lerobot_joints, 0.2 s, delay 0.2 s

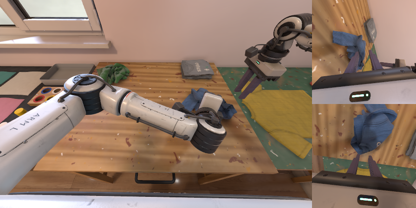R joints 101 55 -102 80 -83 89 -66, 520 -381 938, 0 0 -100, 100 1 0, 34. L joints 78 -9 -99 101 15 -86 3, 464 -200 947, 81 -35 -47, 43 -19 88, 39. Torso joints 342. Base. Camera 146 1 1306, 63 1 -77, 1 -100 0
{"right_j1.pos": 101.5, "right_j2.pos": 55.4, "right_j3.pos": -101.9, "right_j4.pos": 80.2, "right_j5.pos": -83.2, "right_j6.pos": 89.0, "right_j7.pos": -66.3, "right_grip.pos": 27, "left_j1.pos": 77.9, "left_j2.pos": -8.6, "left_j3.pos": -99.4, "left_j4.pos": 101.4, "left_j5.pos": 14.7, "left_j6.pos": -86.1, "left_j7.pos": 3.2, "left_grip.pos": 31, "t1.pos": 342.2, "forward.pos": 0.0, "left.pos": 0.0, "turn_left.pos": 0.0}

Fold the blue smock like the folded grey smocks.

{"right_j1.pos": 101.6, "right_j2.pos": 55.4, "right_j3.pos": -101.8, "right_j4.pos": 80.1, "right_j5.pos": -83.1, "right_j6.pos": 89.1, "right_j7.pos": -66.4, "right_grip.pos": 27, "left_j1.pos": 75.5, "left_j2.pos": -15.6, "left_j3.pos": -100.8, "left_j4.pos": 88.0, "left_j5.pos": 13.8, "left_j6.pos": -79.7, "left_j7.pos": 2.4, "left_grip.pos": 31, "t1.pos": 341.2, "forward.pos": 0.1, "left.pos": 0.0, "turn_left.pos": 0.0}
